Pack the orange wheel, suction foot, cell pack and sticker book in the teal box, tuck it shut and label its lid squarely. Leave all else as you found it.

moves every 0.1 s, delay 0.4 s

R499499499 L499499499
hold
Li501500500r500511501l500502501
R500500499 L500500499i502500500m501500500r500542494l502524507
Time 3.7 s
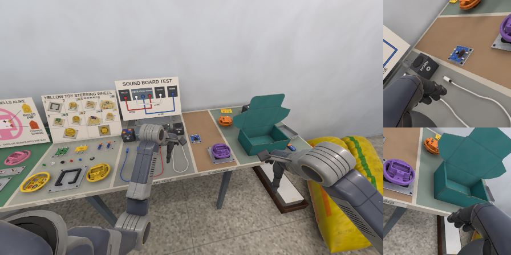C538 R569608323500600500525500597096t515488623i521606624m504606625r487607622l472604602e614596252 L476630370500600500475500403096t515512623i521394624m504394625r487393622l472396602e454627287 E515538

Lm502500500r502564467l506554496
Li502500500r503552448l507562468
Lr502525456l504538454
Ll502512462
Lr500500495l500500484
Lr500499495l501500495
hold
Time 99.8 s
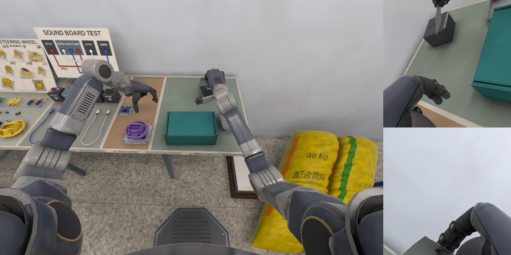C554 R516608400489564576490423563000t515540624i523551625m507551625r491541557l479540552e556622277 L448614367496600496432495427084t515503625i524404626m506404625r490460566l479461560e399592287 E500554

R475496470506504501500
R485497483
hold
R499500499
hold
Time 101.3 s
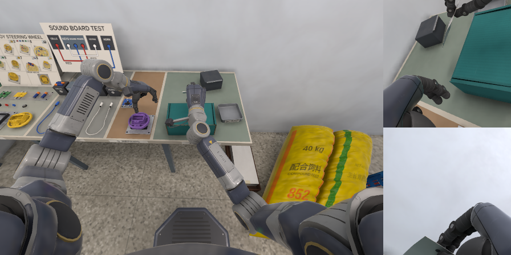C553 R499604379496553585498415553000t515540624i523551625m507551625r490542556l478542551e547627266 L448614367497600497432495427084t515503625i524404626m506404625r490460566l479461560e399592291 E500554

hold
hold
hold
hold
hold
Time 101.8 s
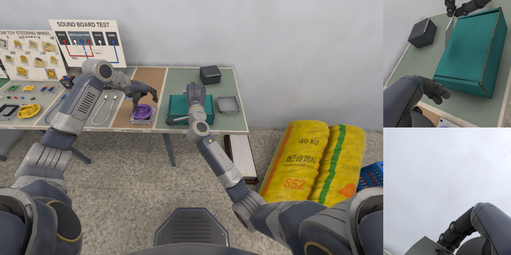C554 R499605380496553585498415553000t515540624i524551626m507551625r490543556l478542551e546627263 L448615367497600496432495427084t515503625i524404626m506404625r490460566l479461560e399592288 E500554

hold
hold
hold
hold
R501509502 L512502506
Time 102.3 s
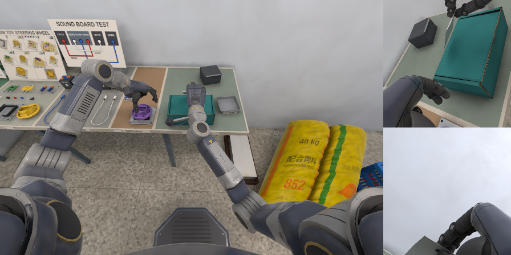C554 R499605379496553585498415553000t515540624i524551626m507551625r490543556l478542551e547627263 L448614367497600496432495427084t515503625i524404626m506404625r490460566l479461560e399592288 E500554

R501519505500501500500 L522505515499501501500
R502523501 L526506519
R501522494 L526506518499501501500
R500521488 L526505517500501501500
R501520486t499509497m499496498 L526505517500501501500
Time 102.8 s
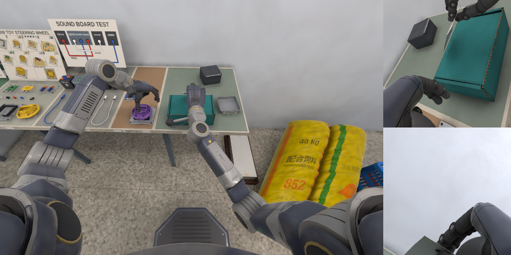C554 R499611381497553585498415553000t515540624i524551626m507551625r490543556l478542551e547627263 L454616372496600495431494428084t515503625i524404626m506404625r490460566l479461560e402591292 E500554

R501521488 L526506517
R501521491 L525506518500500501500
R500519493 L525506518499501502500
R501516495 L524505516
R501509497 L515502509
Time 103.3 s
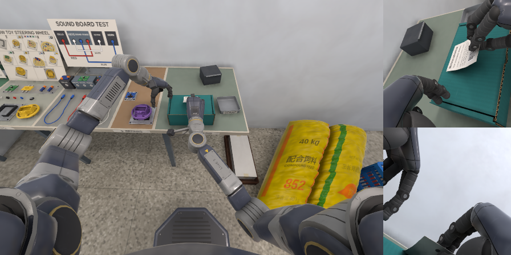C554 R499622376497553585498415553000t514540624i524551626m506551625r490543556l478542551e549629257 L466619381494600494430492429084t515503625i524404626m506404625r490460566l479461560e413587302 E500554

L505500502
Le499497501
hold
hold
L512501497
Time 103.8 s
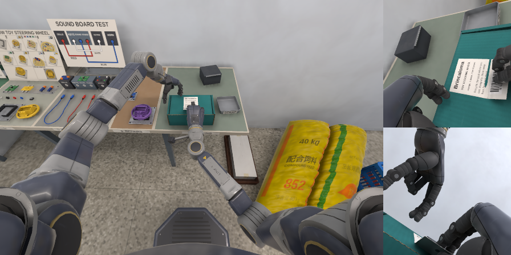C554 R499629374497553585498415553000t514540624i524551626m506551625r490543556l478542551e550629254 L475622388492599492430489429084t515502625i524404626m506404625r490460566l479461560e422583308 E500554

L524503496
L528505495
L526507495
Ri499495498m500497499 L521509496
L515509498
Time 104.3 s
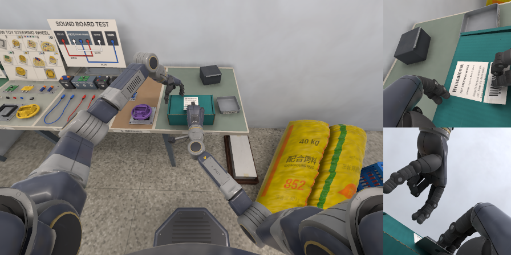C554 R499629374497553585498415553000t514540624i524551626m506551625r490543556l478542551e550629254 L481623387493599493430490429084t515502625i524404626m506404625r490460566l479461560e425583309 E500554

L507509498
L502508498
L500506498
L499504497
L499498496m501498501
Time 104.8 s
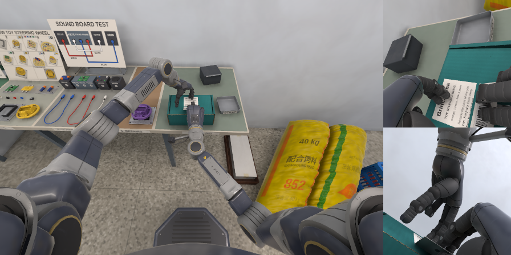C554 R499629374497553585499415553000t514539624i524551626m506551626r490543556l478542551e550629255 L490627386493600493430490429083t515502625i524404626m506404625r490460566l479461560e430585310 E500554

L499492494
L500490487e492497499
L500493480
L500502482
L500509488
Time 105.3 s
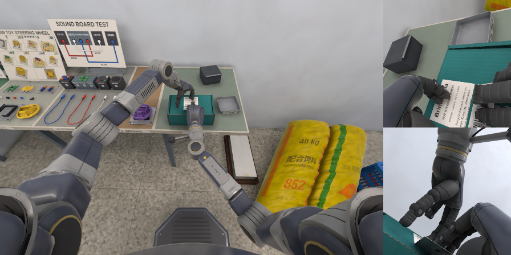C554 R499629374497553585499415553000t514540624i524551626m506551626r490543556l478542551e550629254 L490626384493600493430490429084t515502625i524404626m507403625r490460566l479461560e429585310 E500554

L500511494
L500509498
hold
L499506498
Lm499499501
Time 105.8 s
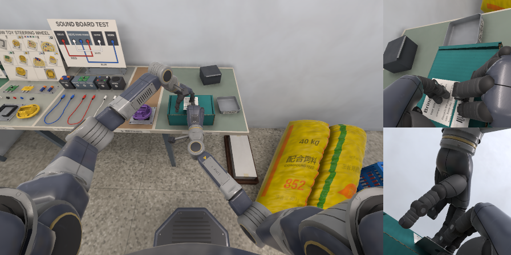C554 R499629374497553585498415553000t514539624i524551626m506551626r490543556l478542551e550629255 L491628378493600493430490429084t515502625i524404626m507403625r490460566l479461560e425588307 E500554

hold
Rt500507498i499496499m500498499
R500499500t500502499i500499499m500499499 L499506499
R500497500t500499500i500501500m500501500 L499507499
R500497501t500498500i500503500m500502500 Lm500498502
R500496501t500498500i500503500m500504501
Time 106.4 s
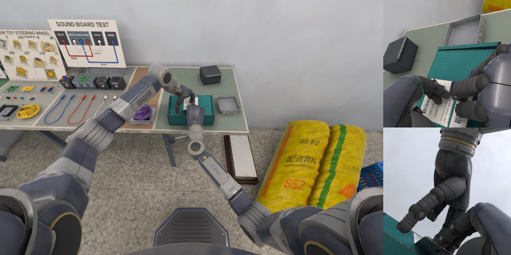C554 R499629374497553585498415553000t514539624i524551626m506551626r490543556l478542551e550629255 L491628379494600495430492429084t515502625i524404626m506404625r490460566l479461560e424589307 E500554

Rt500497499i500503499m500505500 Lm500497502
R500498499t501494500i501513501m500508500r500499504l500499504
R500498498t501494500i501512501l500499503 Lm500496502
Rt501495500i500509500r500498507l501498506 Lm500495501
R500499497r500499503l500499503
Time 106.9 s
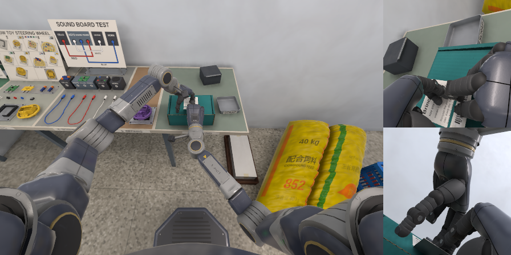C554 R499627375497553585498415553003t514535624i523550626m506555626r490543556l478542551e549629256 L491628379494600495430492429083t515502625i524404626m506405625r490460566l479461560e424589307 E500554

R500499496t501497500i500500499l500500503
Rt501498500r500500502l500500502 Lm500494501
R500500496
R500500496
R499499496t500499500r500500502l501500501 Lm500493501
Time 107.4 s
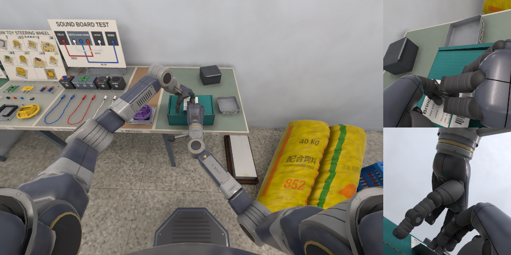C554 R499627374497553585499415553017t515529624i523561625m506561626r490541562l478540557e550629255 L491628379494600495430492429083t515502625i524404626m506405625r490460566l479461560e424589307 E500554

R499499496r500500502
hold
R500499496t500501500l500500501 Lm500492501
R500499496
hold
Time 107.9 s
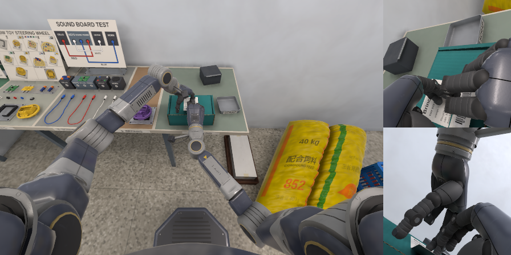C554 R499627374497553585499415553018t515528624i524561625m506561626r490541565l479540559e550629255 L491628379494600495430492429083t515502625i524404626m506405625r490460566l479461560e424589307 E500554

R500498497t500502500
R500498497 Lm500492501
R500499497
R500499497t500502499 Lm500491501
R500499497t500502499
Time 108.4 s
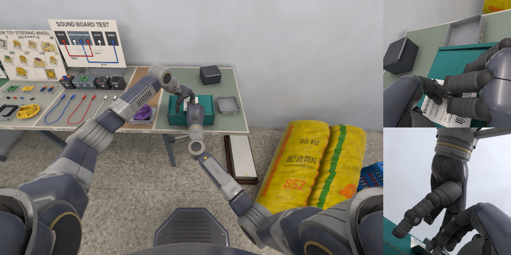C554 R499626373497553585498415553017t515529625i524561625m506561626r490541566l479539560e550629254 L491628379494600495430492429083t515502625i524404626m507404625r490460566l479461560e424589307 E500554

R500498496 Lm499491501
R500498495t500503499
R499498494
R499497494t499503499
R499497494 Lm499490501
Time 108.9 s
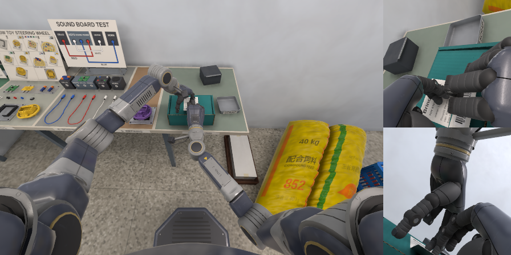C554 R499626372497553585498415553017t515529625i524561625m506561626r490541566l479539560e550629254 L491628379494600495430492429083t515502625i524404626m507404625r490460566l479461560e424589307 E500554

Lm499490500
Rt500501500
Rt500501501 Lm500492500
hold
hold
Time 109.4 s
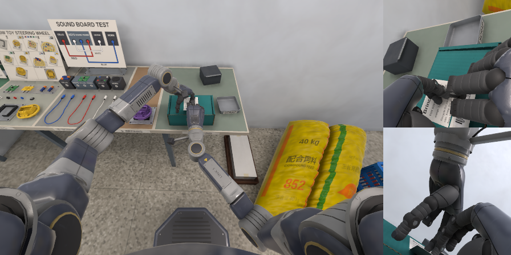C553 R499625371497553585498415553014t515532624i524561625m506561626r490541566l479539560e551630253 L491628379494600495430492429085t515502625i524404626m506402626r490460566l479461560e424589307 E500554

R501501501
R502501502 Lm500493501
hold
R501500501
Lm500493500
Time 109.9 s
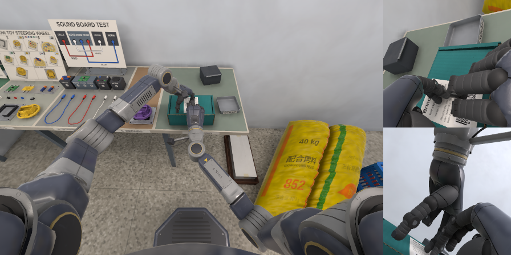C553 R499626371497553585498415553013t515533625i524561625m506561626r490541566l479539560e551629253 L491628379494600495430492429084t515503625i524404626m506402625r490460566l479461560e424589307 E500554

hold
R504497497t500494500i500506501m500506500
R512489491t500485500i500515501m500515500
R520485489498498500500t500478500i500520500m500519500 L499505498
R526486494495496499500t500477500i500522500m500521500 L499500497
R529488499493496499500i500515499m500515499 L500495496m500495501
